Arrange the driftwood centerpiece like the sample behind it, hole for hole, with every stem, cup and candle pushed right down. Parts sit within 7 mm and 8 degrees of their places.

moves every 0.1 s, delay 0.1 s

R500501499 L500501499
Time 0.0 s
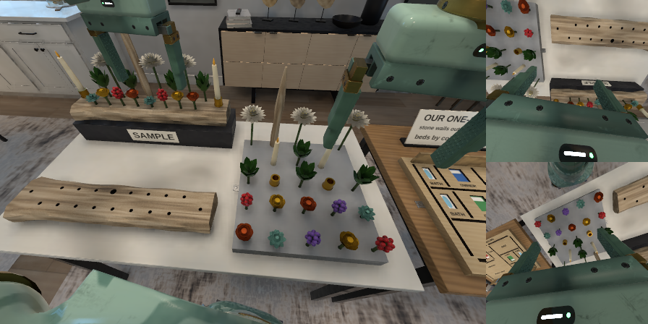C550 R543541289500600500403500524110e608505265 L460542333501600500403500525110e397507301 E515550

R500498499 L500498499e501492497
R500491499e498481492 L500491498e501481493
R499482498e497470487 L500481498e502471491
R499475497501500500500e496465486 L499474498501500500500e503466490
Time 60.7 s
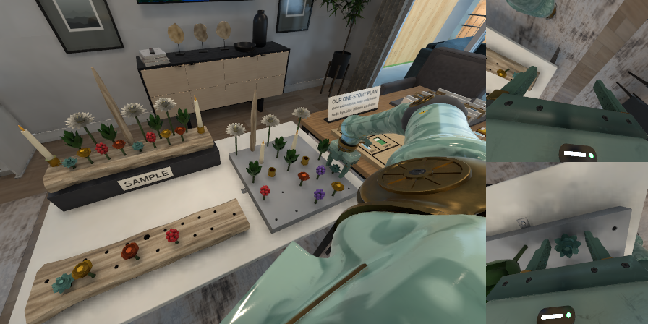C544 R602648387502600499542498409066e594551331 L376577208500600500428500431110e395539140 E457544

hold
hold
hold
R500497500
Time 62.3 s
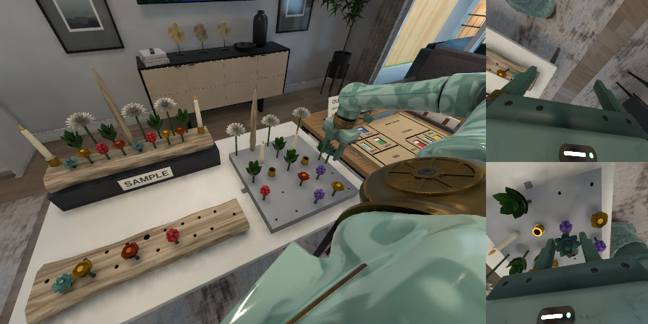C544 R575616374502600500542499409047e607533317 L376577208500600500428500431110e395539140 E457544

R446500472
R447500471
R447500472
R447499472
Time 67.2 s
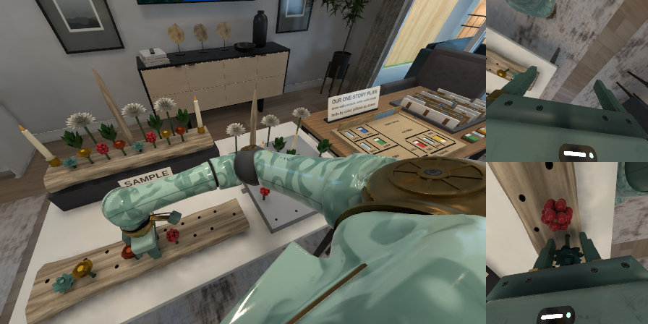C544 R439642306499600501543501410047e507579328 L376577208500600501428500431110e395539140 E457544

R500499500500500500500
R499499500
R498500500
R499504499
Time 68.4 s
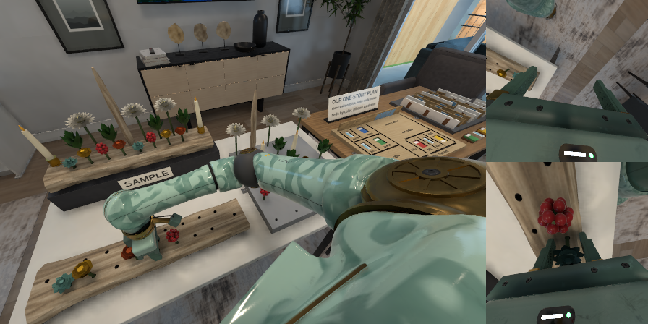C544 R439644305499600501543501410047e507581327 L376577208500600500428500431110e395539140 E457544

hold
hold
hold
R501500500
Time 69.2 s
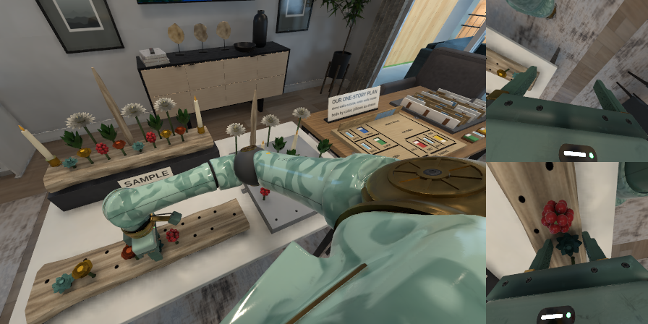C544 R440643306500600501543501410057e507579328 L376577208500600500428500431110e395539140 E457544

hold
R500501500500501500487
hold
hold
hold
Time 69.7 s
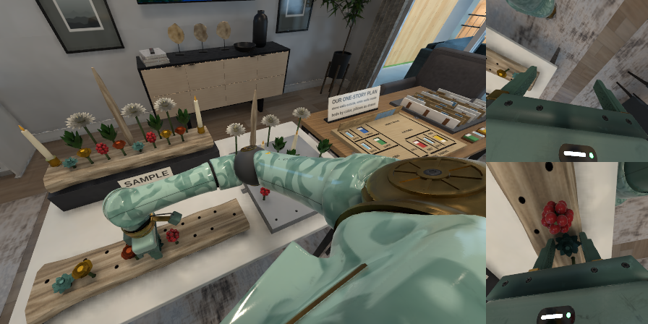C544 R439643306500600501542501409047e507580328 L376577208500600501428500431110e395539140 E457544

R500502500
R500503500500500500496
R500504500
hold
hold
R500504500500500500513
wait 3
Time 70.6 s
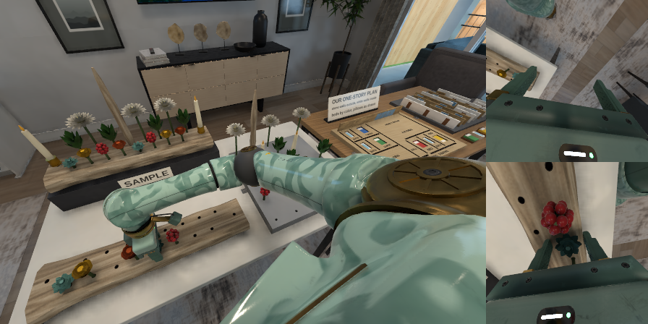C544 R440644306501600501542501409060e507580327 L376577208500600500428500431110e395539140 E457544

R501497500
R501490500
R501478501
R501466501
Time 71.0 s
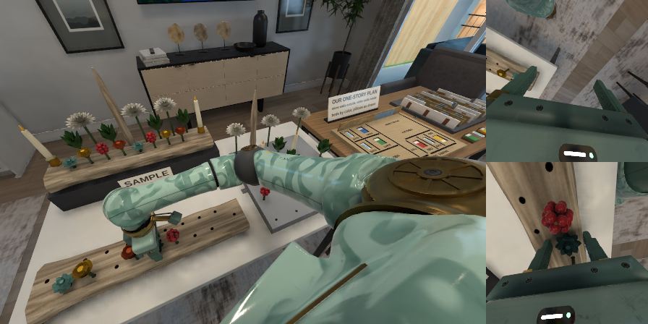C544 R440641306500600501542501409060e507577329 L376577208500600500428500431110e395539140 E457544

R511462504
R527468509e521482522
R542480515
R551491518
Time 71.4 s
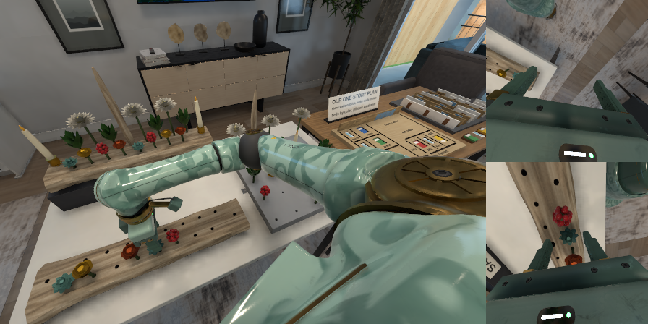C544 R449625309500600501542501409060e515570337 L376577208500600501428500431110e395539140 E457544

R554498519
R555502519
R555502519
R555502519
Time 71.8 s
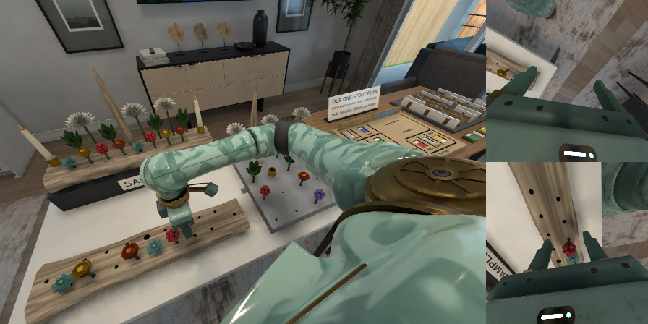C544 R468624316500600501542501409060e538568344 L376576208500600501428500431110e395539140 E457544

R555502519500500499503
R555502520
R555501520
R555501519
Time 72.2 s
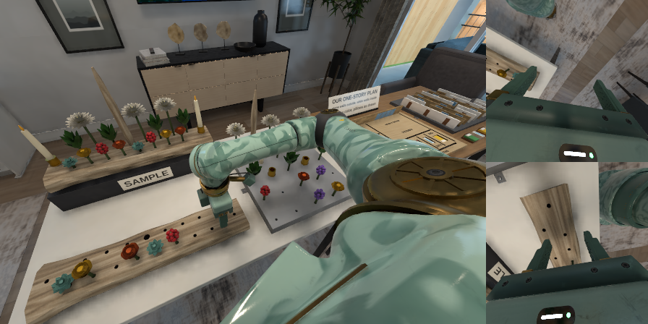C544 R491624324500600501542501409063e563563344 L376576208500600501428500431110e395539140 E457544

R554501519
R554502519
R554502519
R554501519
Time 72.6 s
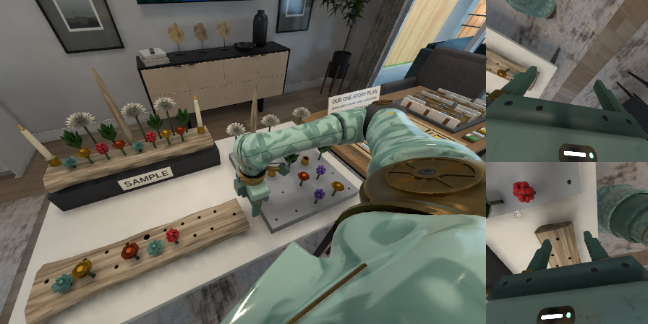C544 R513624331501600500542500409063e586553337 L376576208500600501428500431110e395539140 E457544

R554501519
R554501519
R554501519
R554501519
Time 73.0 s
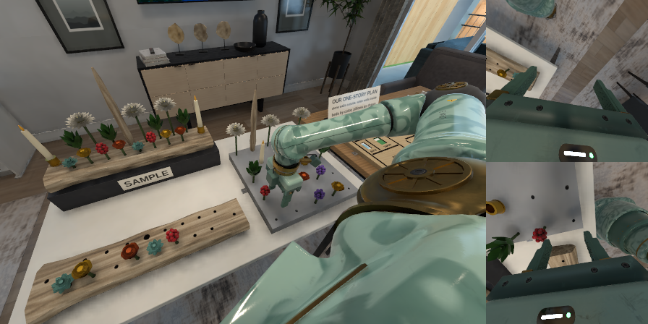C544 R536624339501600500542500409063e601539325 L376576208500600501428500431110e395539140 E457544

R553500519
R554501519500499499500
R554501519
R554501519e512484478
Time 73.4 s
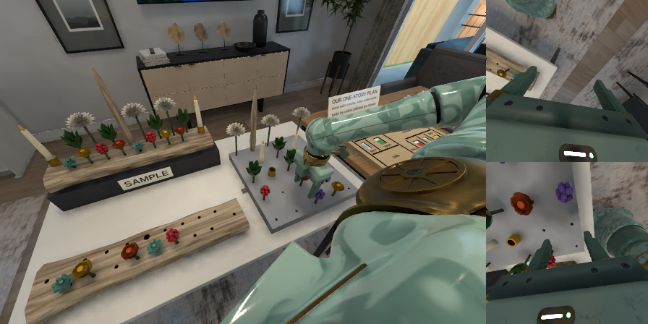C544 R558624347501600499542499409063e608528315 L376576208500600501428500431110e395539140 E457544

R554500519e511489479
R554501520
R551505518
R546512516
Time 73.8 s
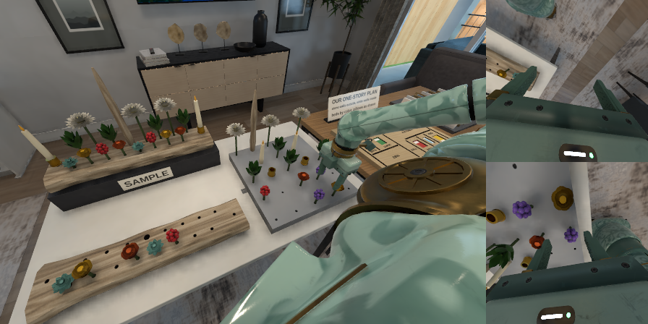C544 R583624355501600499542498409063e612525309 L376577208500600501428500431110e395539140 E457544

R534517512
R518519507
R506515502
hold
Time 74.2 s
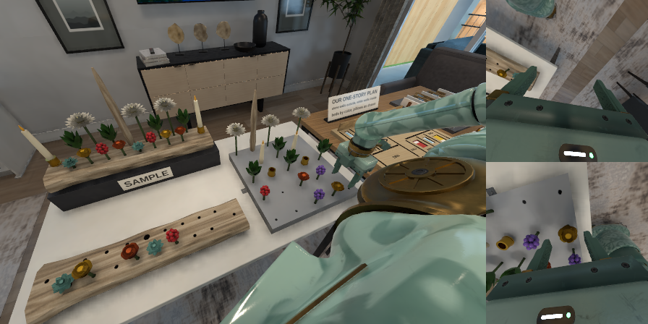C544 R592630358501600498542498409063e611528310 L376576208500600501428500431110e395539140 E457544

hold
R499501500
hold
R498507499
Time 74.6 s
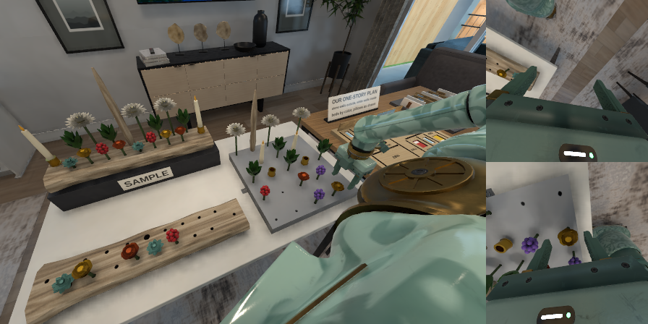C544 R592631358502600499542498409063e611528311 L376577208500600501428500431110e395539140 E457544

R495517497
R494523496
R496524497
R499519498
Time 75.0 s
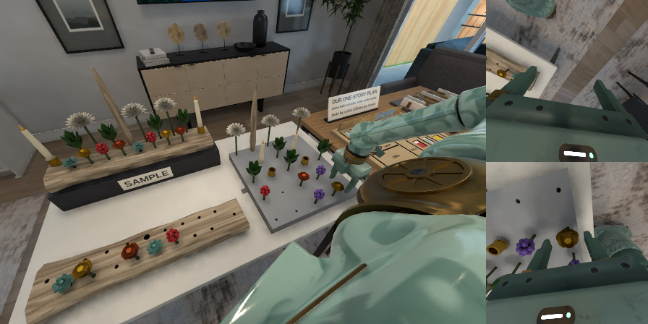C544 R591639357502600499542498409063e609531314 L376577208500600500428500431110e395539140 E457544

R500512499
R500506500
R500503500
hold
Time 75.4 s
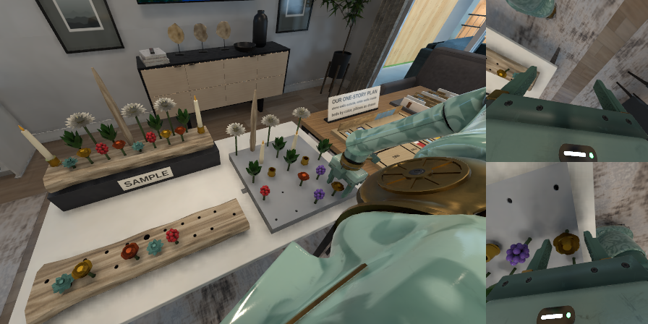C544 R590642357502600499542498409063e609533316 L376577208500600500428500431110e395539140 E457544

hold
R500501500500500500477
hold
hold
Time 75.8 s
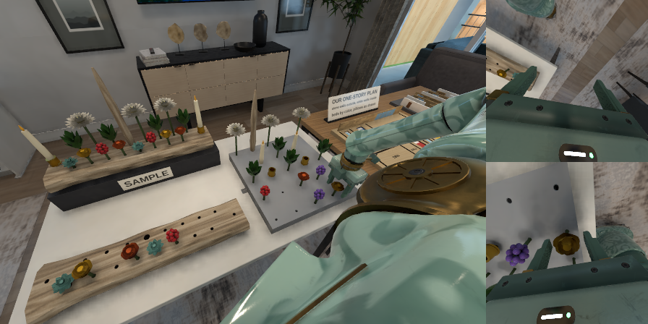C544 R590642357502600499542498409043e609533316 L376577208500600500428500431110e395539140 E457544

hold
R500497500
R500491500500500500496
R500483500e508491486
R500476500
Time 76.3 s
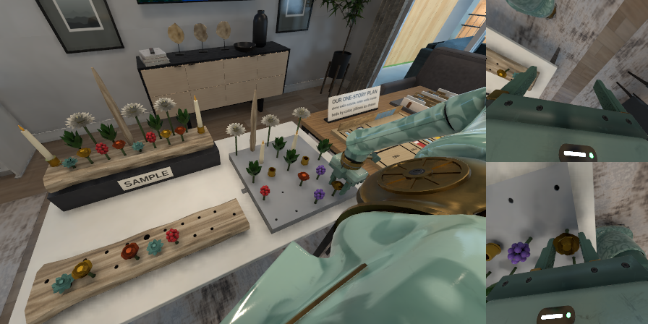C544 R590639357502600499542498409043e610531314 L376577208500600500428500431110e395539140 E457544

R500469499
R499464499
R493459500
R484455501
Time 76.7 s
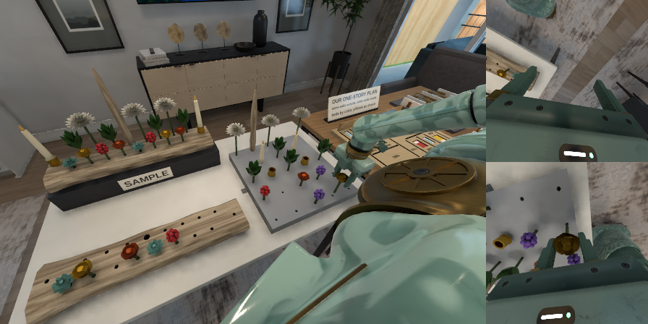C544 R590625357502600499542498409043e613525307 L376577208500600500428500431110e395539140 E457544

R471462501
R456479500
R446494498
R443502494
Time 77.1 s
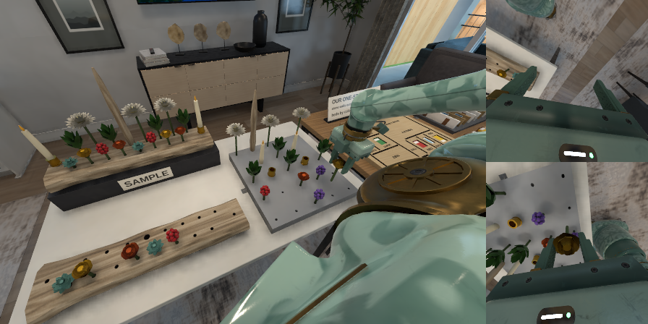C544 R573612358502600499542498409043e611523309 L376577208500600500428500431110e395539140 E457544

R444504490
R445505486
R446504483
R446504481
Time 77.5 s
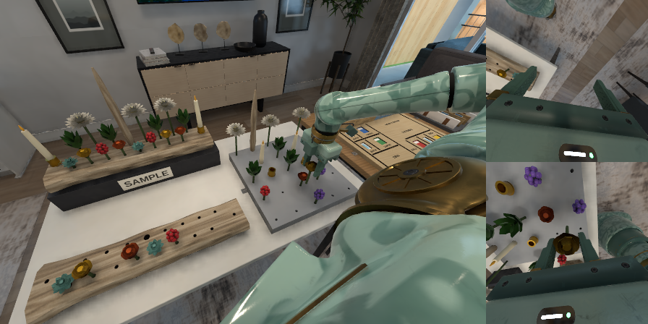C544 R550613353502600500542499409043e605530320 L376577208500600500428500431110e395539140 E457544

R446504479
R448505478
R448505477
R448504477
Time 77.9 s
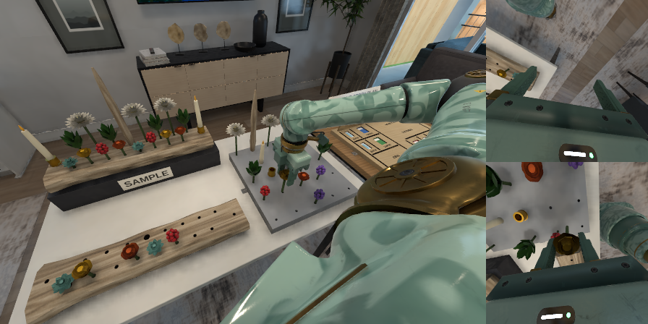C544 R531614345502600500542499409043e596545330 L376577208500600500428500431110e395539140 E457544

R448504476e462537524
R449504477e455531523
R449504477
R449504476
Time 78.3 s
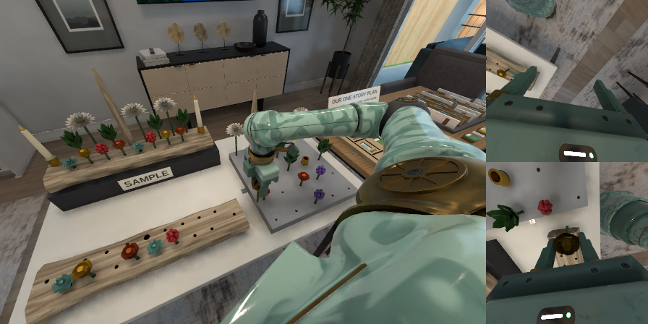C544 R509616336502600500542500409043e577559340 L376577208500600500428500431110e395539140 E457544

R448504476500500501500
R448504476
R449504477
R449504477
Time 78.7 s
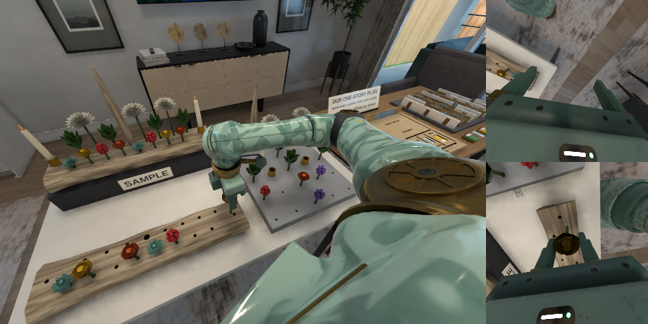C544 R487617326501600501542500409043e553567344 L376576208500600500428500431110e395539140 E457544

R450504477
R452505478e447508493
R462508483e460509491
R478512490
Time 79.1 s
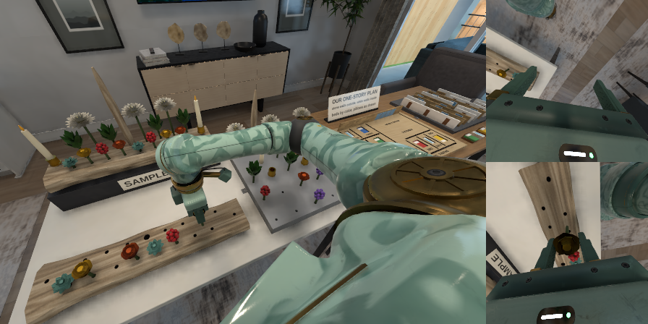C544 R467619317501600501542500409043e531572342 L376577208500600500428500431110e395539140 E457544

R492512496
R499508499
hold
hold
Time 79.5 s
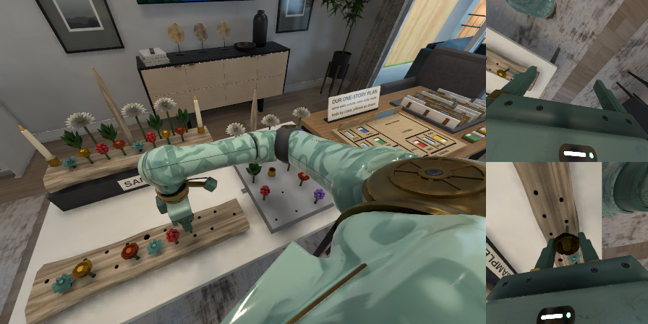C544 R463622316501600501542501409043e530574340 L376577208500600500428500431110e395539140 E457544

hold
R503506502
R506511503
R505514502
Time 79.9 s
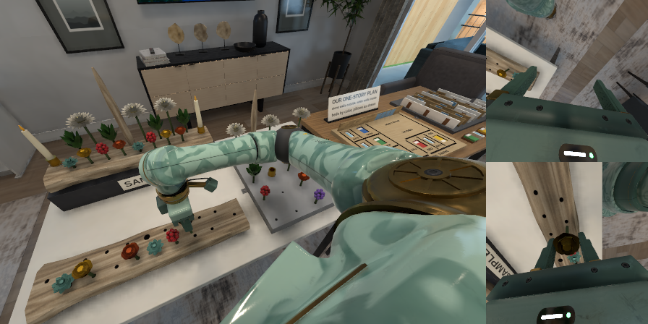C544 R464624316501600501542501409043e531575340 L376577208500600500428500431110e395539140 E457544

R502515501
R500517500
R500518500
R500518500
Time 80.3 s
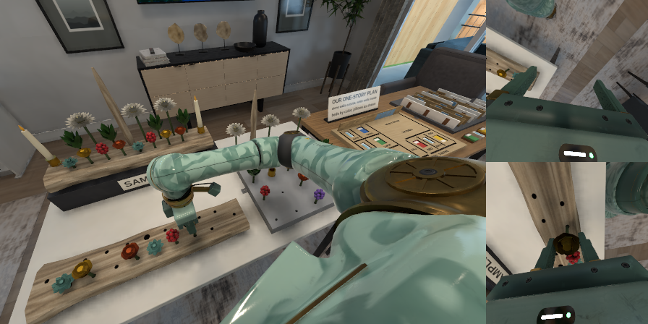C544 R464630316501600501542500409043e532579338 L376577208500600501428500431110e395539140 E457544

R501518500
R500515500
R500512500
hold
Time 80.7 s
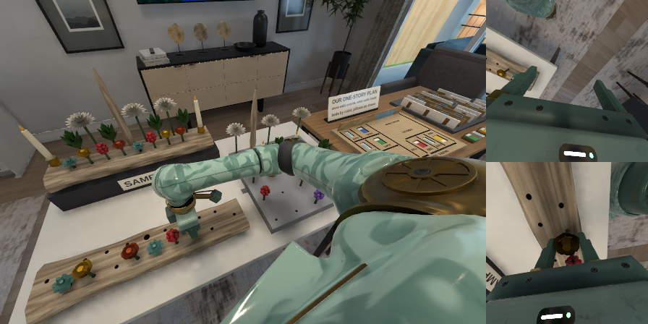C544 R464636317501600501543500409043e533582337 L376577208500600500428500431110e395539140 E457544

R500503500
hold
hold
hold
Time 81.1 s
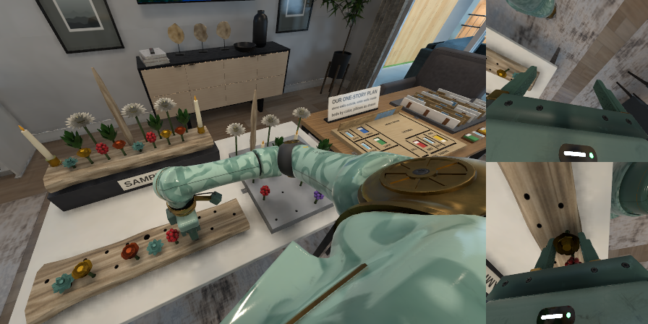C544 R464637317501600501543500410043e533582336 L376577208500600500428500431110e395539140 E457544

R500501500500501500513
hold
R501501500500500500500
hold
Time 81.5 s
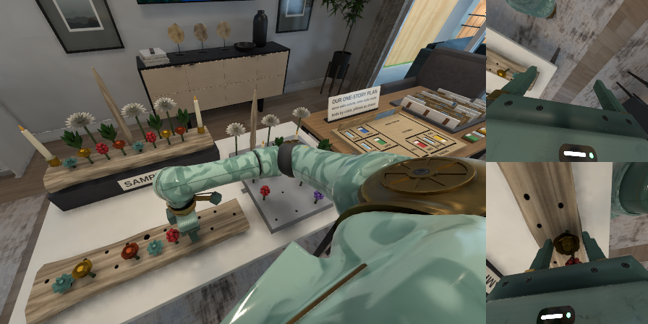C544 R464637317501600501542500409056e533582336 L376577208500600500428500431110e395539140 E457544

hold
R500496500
R500488500
R502475501
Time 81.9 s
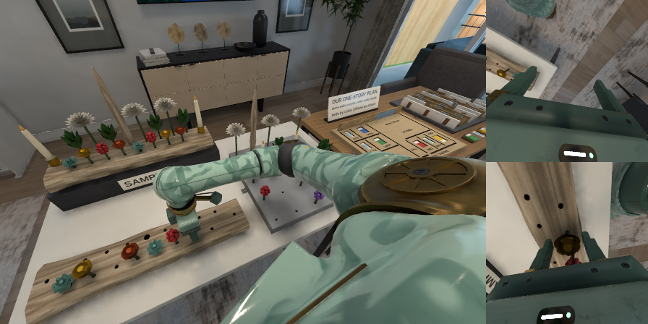C544 R464635316501600501542500409056e533581337 L376577208500600500428500431110e395539140 E457544

R506465503e502479512
R521471512
R537484521
R548495527
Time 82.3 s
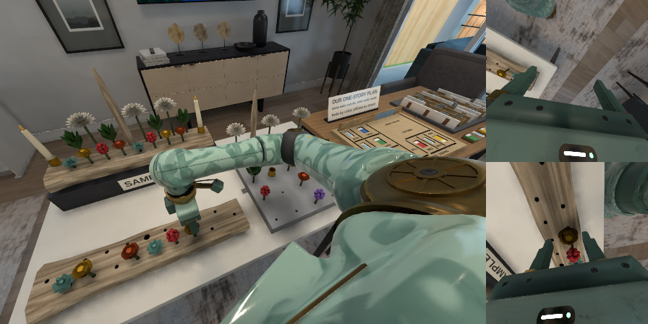C544 R470624320500600501542501409056e541574342 L376577208500600501428500431110e395539140 E457544

R550498528
R550499527
R549499527500500499506
R549499528
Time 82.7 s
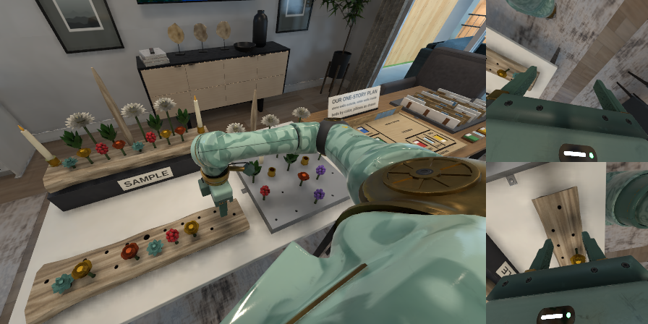C544 R493622332501600501542500409060e564568342 L376577208500600501428500431110e395539140 E457544

R550499528
R550499528
R549499528
R549499527
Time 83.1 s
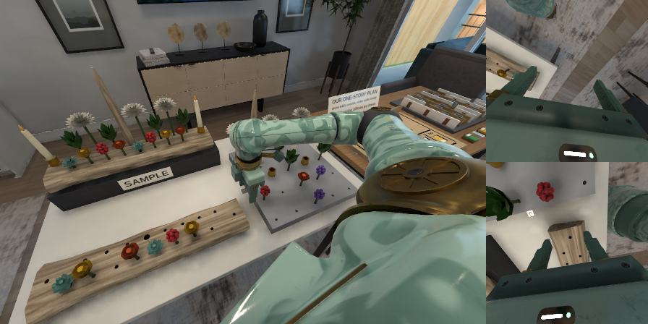C544 R511621342501600500542500409062e584557337 L376577208500600501428500431110e395539140 E457544

R549499527
R549499528
R549499528
R549499527
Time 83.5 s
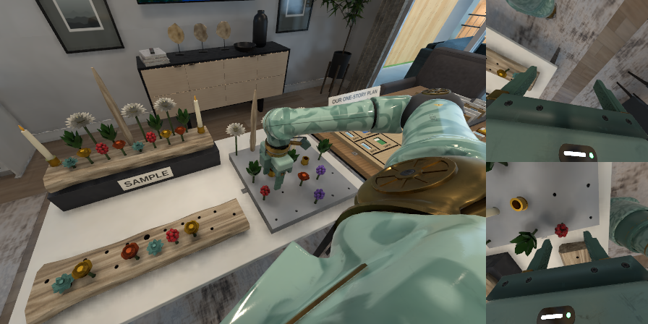C544 R534620355502600500542499409062e596544330 L376577208500600501428500431110e395539140 E457544

R550499527
R549500528
R549503527
R542514523
